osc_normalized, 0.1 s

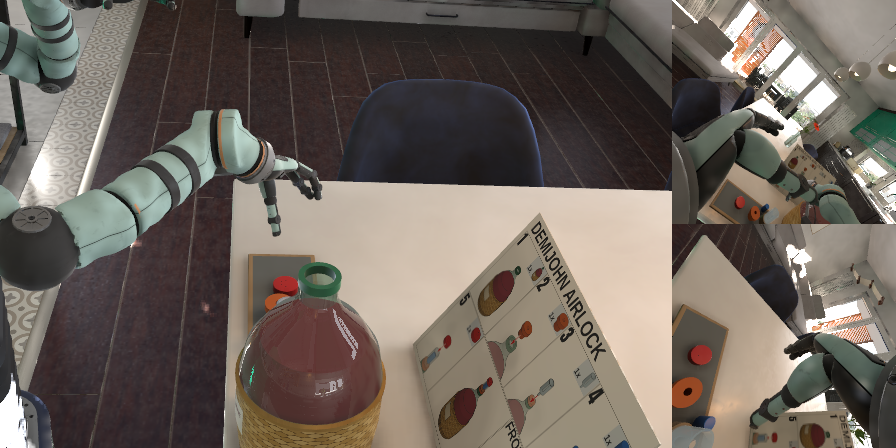R 640 -262 210, 33 -20 -92, 75 65 13, 81, tips 13 -10 103, 18 89 104, 3 90 105. L 457 -13 449, 27 -96 2, -96 -27 5, 81, tips 13 10 103, 18 -89 104, 3 -89 105. Base. Camera 319 -1214 884, 31 76 -57, 94 -32 9

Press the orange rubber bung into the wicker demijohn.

[-0.022, -0.027, -0.014, -0.018, 0.035, -0.036, -1.00, 0.000, 0.000, 0.000, 0.000, 0.000, 0.000, 0.000, 0.000, 0.000, 0.000, 0.000, 0.000, 0.000, 0.000, 0.000, -1.00, 0.000, 0.000, 0.000, 0.000, 0.000, 0.000, 0.000, 0.000, 0.000, 0.000, 0.000, 0.000]
